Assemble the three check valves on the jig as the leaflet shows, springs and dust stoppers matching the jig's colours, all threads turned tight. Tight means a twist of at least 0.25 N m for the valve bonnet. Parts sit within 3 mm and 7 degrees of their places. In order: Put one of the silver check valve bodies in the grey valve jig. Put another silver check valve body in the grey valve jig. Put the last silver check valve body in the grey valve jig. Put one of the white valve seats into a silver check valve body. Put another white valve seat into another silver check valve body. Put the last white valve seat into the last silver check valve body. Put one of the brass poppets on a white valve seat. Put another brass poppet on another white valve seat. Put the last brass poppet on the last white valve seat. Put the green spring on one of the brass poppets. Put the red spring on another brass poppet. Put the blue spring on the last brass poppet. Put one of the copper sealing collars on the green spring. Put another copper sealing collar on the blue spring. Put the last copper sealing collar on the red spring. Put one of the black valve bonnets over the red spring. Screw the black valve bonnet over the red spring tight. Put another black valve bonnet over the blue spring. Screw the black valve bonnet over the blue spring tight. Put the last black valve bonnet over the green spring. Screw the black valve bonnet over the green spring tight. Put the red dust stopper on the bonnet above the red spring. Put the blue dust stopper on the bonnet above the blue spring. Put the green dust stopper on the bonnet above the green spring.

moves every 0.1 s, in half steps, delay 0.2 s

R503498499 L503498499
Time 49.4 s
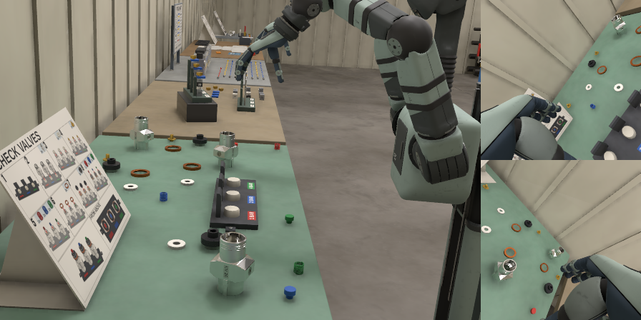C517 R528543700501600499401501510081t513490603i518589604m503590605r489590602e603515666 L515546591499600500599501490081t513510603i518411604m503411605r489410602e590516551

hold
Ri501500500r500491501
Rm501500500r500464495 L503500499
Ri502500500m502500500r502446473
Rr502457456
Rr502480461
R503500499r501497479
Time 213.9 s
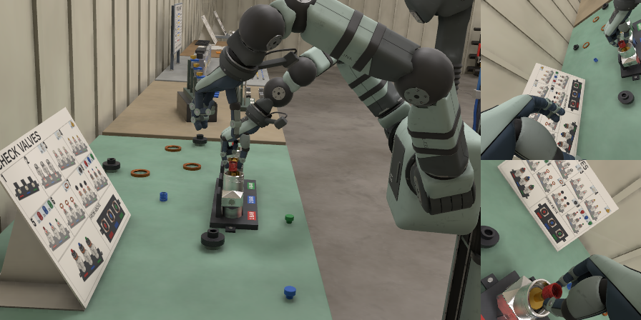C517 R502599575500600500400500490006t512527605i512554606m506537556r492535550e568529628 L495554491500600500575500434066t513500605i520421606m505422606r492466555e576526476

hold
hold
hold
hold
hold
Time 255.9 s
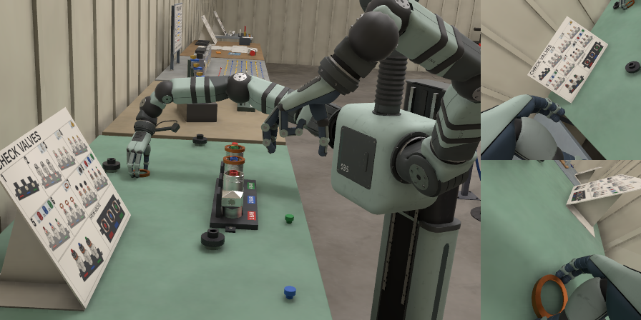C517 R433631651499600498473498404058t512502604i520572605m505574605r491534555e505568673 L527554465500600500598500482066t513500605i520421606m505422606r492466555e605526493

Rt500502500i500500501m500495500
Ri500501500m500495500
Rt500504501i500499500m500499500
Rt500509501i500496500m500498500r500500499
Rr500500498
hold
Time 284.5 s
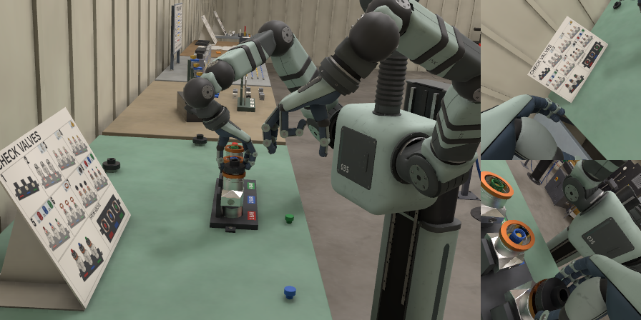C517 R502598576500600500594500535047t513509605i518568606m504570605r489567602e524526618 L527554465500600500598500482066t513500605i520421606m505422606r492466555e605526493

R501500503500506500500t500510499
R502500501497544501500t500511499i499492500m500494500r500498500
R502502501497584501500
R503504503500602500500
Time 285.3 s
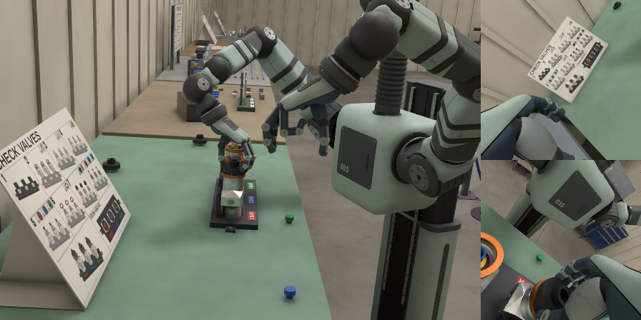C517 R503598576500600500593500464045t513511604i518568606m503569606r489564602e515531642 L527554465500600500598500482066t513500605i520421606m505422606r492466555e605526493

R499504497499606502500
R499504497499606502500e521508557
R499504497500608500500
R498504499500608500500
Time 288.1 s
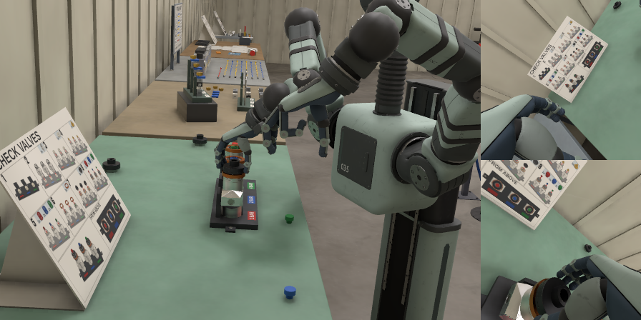C517 R502599574501600500407501536058t512504604i518575606m503574605r489575602e540516618 L527554464500600500598500482066t513500605i520421606m505422606r492466555e605526493

R502500501500396500500e438536621
R502500501500396500500
R504500502500396500500
R505500504500394500500
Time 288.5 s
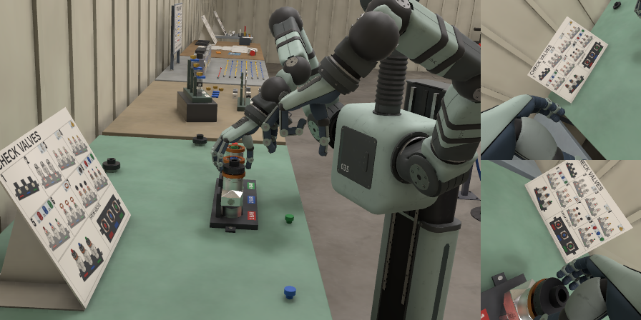C517 R503598574500600500409500459058t512504604i518575606m503574605r489575602e530519644 L527554465500600500598500482066t513500605i520421606m505422606r492466555e605526493

R504500506500394500500
R502500505500396500500
R501500503500394500500
R501500503500394500500
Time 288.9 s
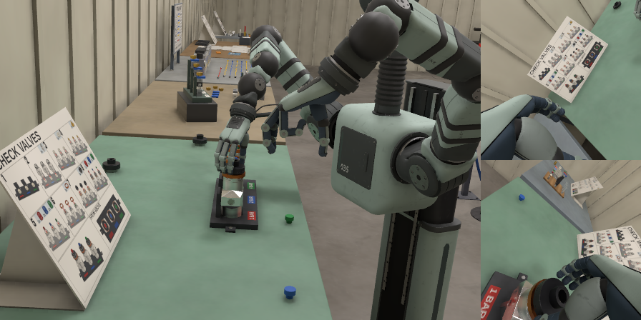C517 R503598574500600500466500406058t512504604i518575606m503574605r489575602e520533665 L527554465500600500598500482066t513500605i520421606m505422606r492466555e605526493

R502500505500394500500
R502500505500394500500
R500498504500396500500
R500498504500396500500
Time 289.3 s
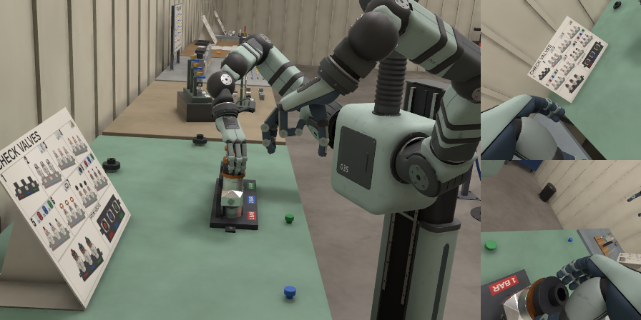C517 R503598575500600500544500410058t512504604i518575606m503574605r489575602e514538662 L527554465500600500598500482066t513500605i520421606m505422606r492466555e605526493

R502500505500394500500
R500498504499396502500
R500498504499396502500
R500498504502402501500
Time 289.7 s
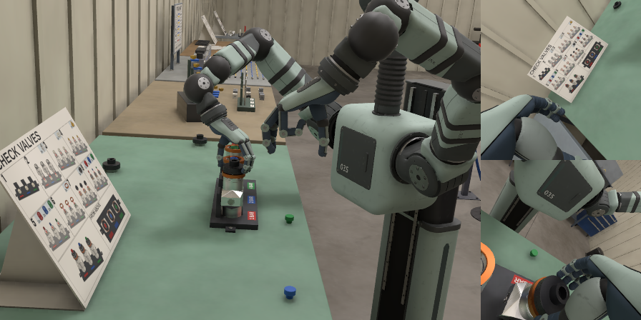C517 R503599576501600499595499469058t512504604i518575606m503574605r489575602e514531641 L527554465500600500598500482066t513500605i520421606m505422606r492466555e605526493

R501498503502440501500
R501500503500480500500
R499500506
hold
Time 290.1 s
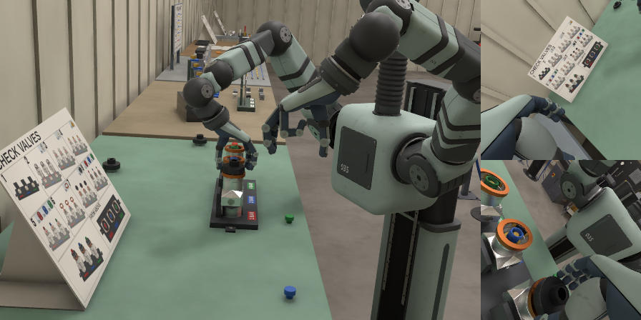C517 R503598576500600500594500533058t512504604i518575606m503574605r489575602e524526619 L527554464500600500598500482066t513500605i520421606m505422606r492466555e605526493

hold
hold
R504500500
hold
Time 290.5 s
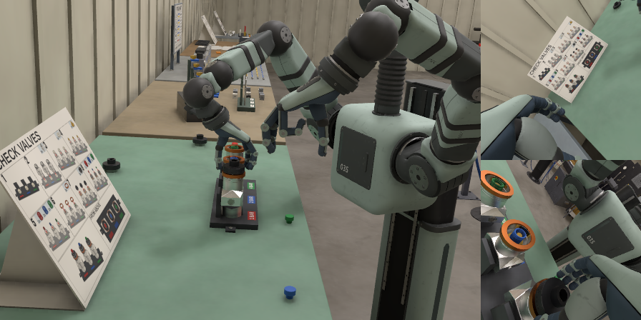C517 R502598576500600499594500534058t512504604i518575606m503574605r489575602e524526619 L527554465500600500598500482066t513500605i520421606m505422606r492466555e605526493

hold
hold
Rt500502500i500498500m500499500r500498500
R498498504t500504500i500500499r500495500
Rt500509500i500497500m500497500
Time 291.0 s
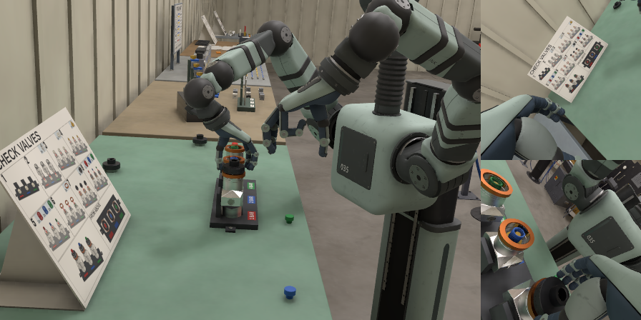C517 R503598576500600500594500534058t512504604i518575606m503574605r489575602e524526619 L527554465500600500598500482066t513500605i520421606m505422606r492466555e605526493

Rt500502500i500499500r500498500
Rt500503500i500496500m500495500r500497500
Rt500499500i500495500m500495500r500495500
Rm500498500
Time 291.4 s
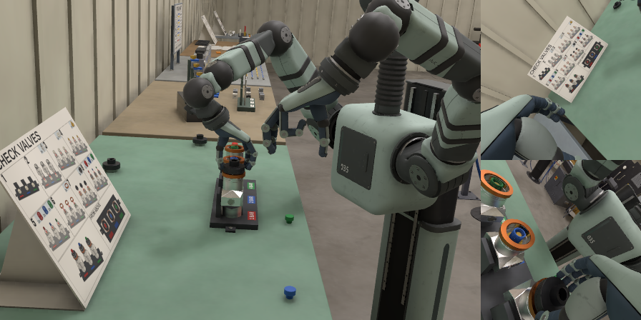C517 R502598576500600500594500534050t513509605i518572605m503572605r489571602e524526619 L527554465500600500598500482066t513500605i520421606m505422606r492466555e605526493

Ri500495500m500501500r500495500
Rt500502500i500499500m500499500
Rt500507500i500497500m500497500
Rt501511499i500495499m500496499
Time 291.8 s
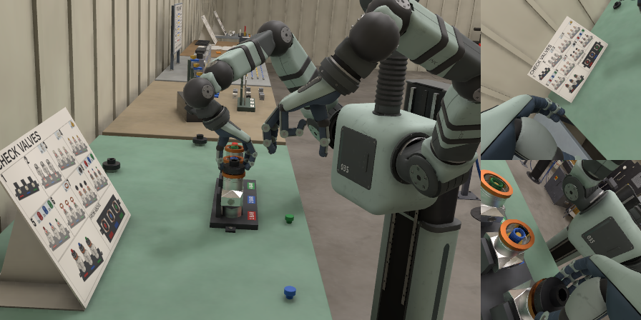C517 R502598576500600500594500534049t512508605i518568605m503570605r489565602e524526619 L527554465500600500598500482066t513500605i520421606m505422606r492466555e605526493

R501500503502506501500t501512499i500493499m500496499
R504502502500544500500i500492499m500495499
R504502502497584501500t501511499r500499500
R500502504498602499500
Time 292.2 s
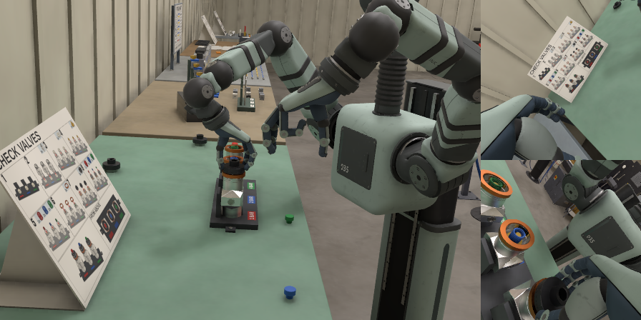C517 R502598576500600500595500532046t512510605i518568605m503570605r489564602e524526619 L527554465500600500598500482066t513500605i520421606m505422606r492466555e605526493

R501504503500604500500
R503504499500606500500t501511499m500494500r500498500e483528608
R503502497500606500500
R501502498500606500500
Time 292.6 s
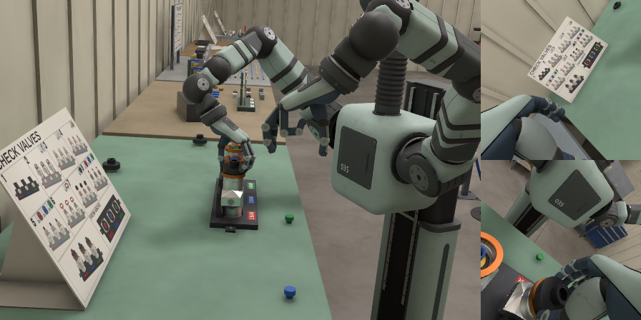C517 R503598576500600500593500464045t512511604i519568605m503570605r489563602e515531642 L527554465500600500598500482066t513500605i520421606m505422606r492466555e605526493

R501504498499606502500
R501504498497606501500e520508555
R501502498497604501500
R499502497500604500500
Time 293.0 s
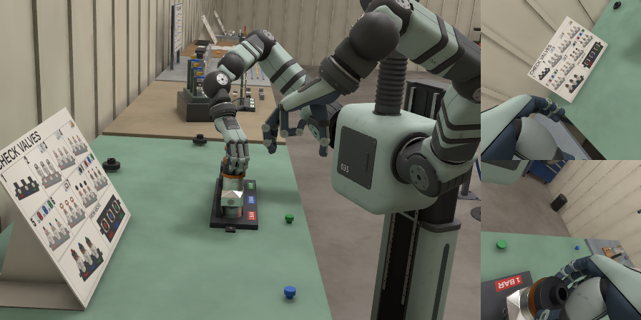C517 R503598575500600501538501408045t513510605i519568605m503569606r489562602e517535662 L527554465500600500598500482066t513500605i520421606m505422606r492466555e605526493

R499502497500606500500
R499502497499606502500e537442440
R496502498501604503500e530446413
R496502498499604502500
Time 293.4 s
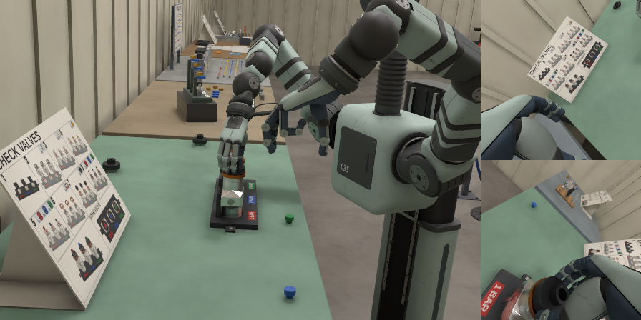C517 R503598574501600500460500408045t513510605i519567605m503568606r489562602e523529663 L527554465500600500598500482066t513500605i520421606m505422606r492466555e604526493

R498502499499606502500t499513499i499494500m501497499e548452377
R497502501499606502500
R497502503499606502500
R498502504500606500500
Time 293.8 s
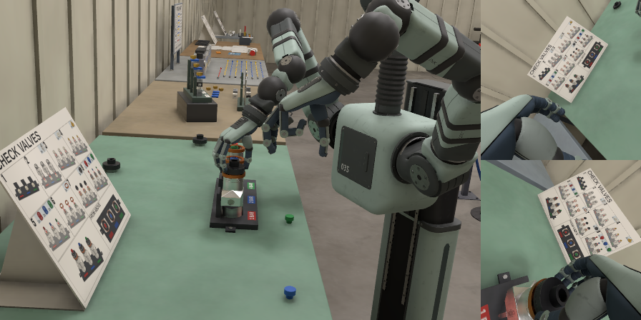C517 R503599574500600500407500464045t512509605i518566605m503568606r489562602e532518642 L527554465500600500598500482066t513500605i520421606m505422606r492466555e604526493

R498502504500598500500t502510499i499496499m500497499
R500502504500562500500t501503500i500499500m500499500
R500502504502522501500t501500500i500501500m500500501
R502500505502504501500t501499500m500501500r500501500
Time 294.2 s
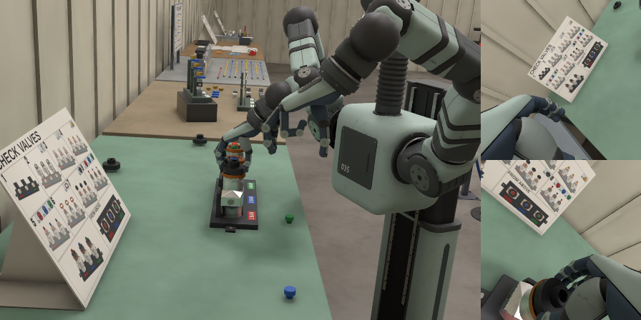C517 R502599574500600499408500539046t511509604i518566606m504568605r489562602e540517617 L527554464500600500598500482066t513500605i520421606m505422606r492466555e604526493

R503500503i500501500
Rt500499500i500501500m500502499r500502500
Rt500497500i500503500m500504500r500504500
Rt501495500i500507500m500505500r500507500
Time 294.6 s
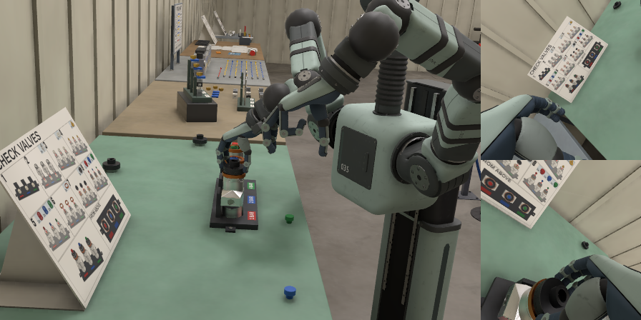C517 R502599574499600500413500548049t511507604i518567606m504569606r489563602e541517614 L527554465500600500598500482066t513500605i520421606m505422606r492466555e605526493

Rt501497500r500510500
Rt501500500r500508500
Ri499501500
hold
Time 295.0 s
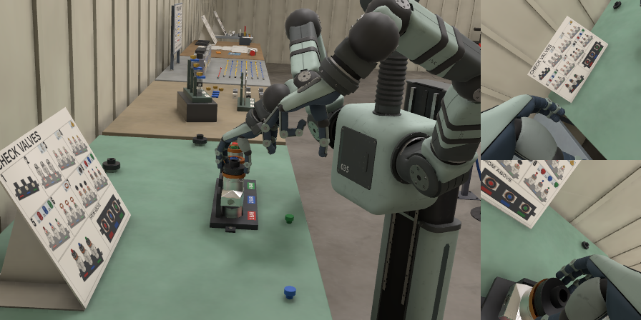C517 R502599574500600500412500548058t512503604i518573606m504574605r489570602e541518614 L527554465500600500598500482066t513500605i520421606m505422606r492466555e605526493

Rt501501500
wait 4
R499500506
hold
hold
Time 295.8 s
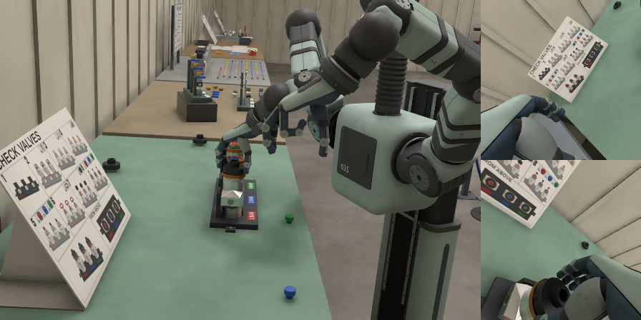C517 R502599574500600500412500548057t513504604i517574606m504574605r489574602e541518614 L527554465500600500598500482066t513500605i520421606m505422606r492466555e605526493

hold
R500498500500456500500
R500496500500412500500
R505496504500396500500e455498611
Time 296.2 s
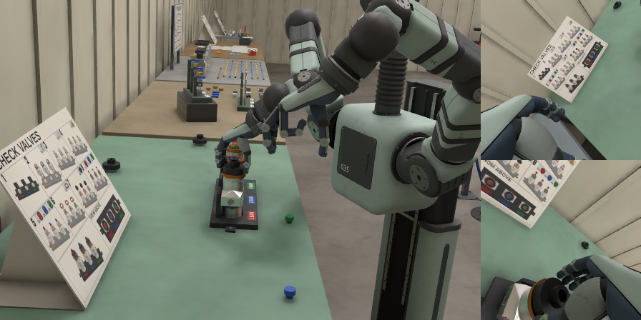C517 R502599574500600501410500544057t513504604i517574606m504574605r489574602e541517614 L527554465500600500598500482066t513500605i520421606m505422606r492466555e605526493

R505498504501394498500
R503500499501396498500e438534621
R503500499500396500500
R504500502500396500500
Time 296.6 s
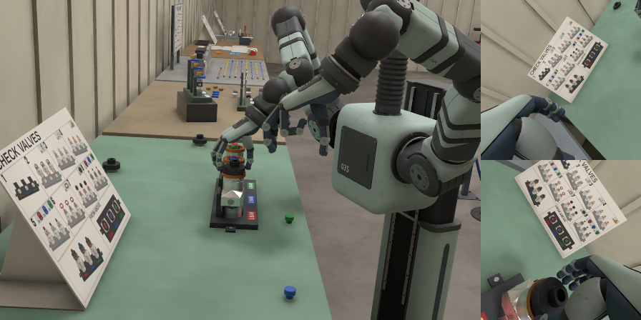C517 R502599574500600500405500468057t513504604i517574606m504574605r489574602e533517637 L527554465500600500598500482066t513500605i520421606m505422606r492466555e605526493

R505500504501396498500
R505500504501394498500
R502500505500394500500
R500500504500394500500
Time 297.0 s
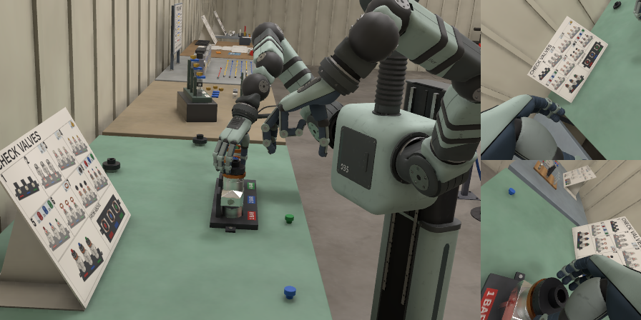C517 R503599574501600500456500410057t513504604i517574606m504574605r489574602e522530661 L527554465500600500598500482066t513500605i520421606m505422606r492466555e605526493

R503498503500394500500
R502498505500394500500
R500500504500396500500
R500500504502396501500
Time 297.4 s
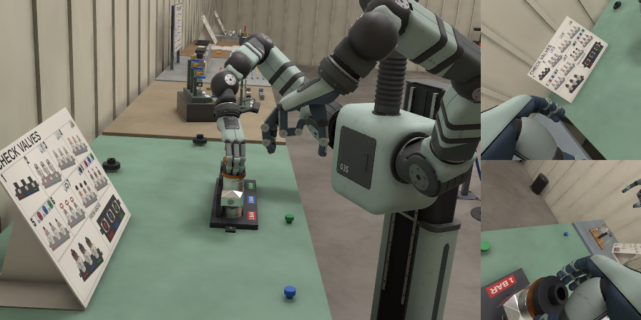C517 R503598575500600500535500406057t513504604i517574606m504574605r489574602e515538664 L527554465500600500598500482066t513500605i520421606m505422606r492466555e605526493

R502500505502394501500
R503498503500394500500
R501498503500396500500
R500498504500396500500
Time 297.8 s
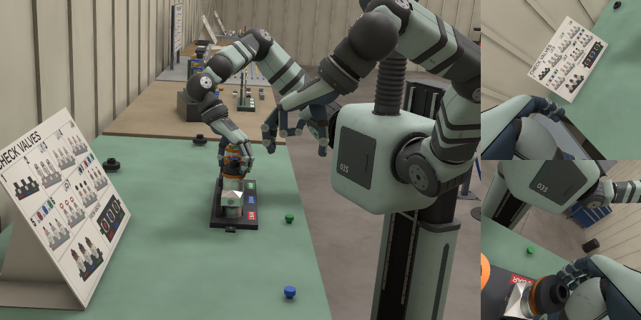C517 R503599575500600500591500460057t513504604i517574606m504574605r489574602e514533647 L527554465500600500598500482066t513500605i520421606m505422606r492466555e605526493

R500498504500402500500
R500498504502440501500
R500500504502480501500
hold
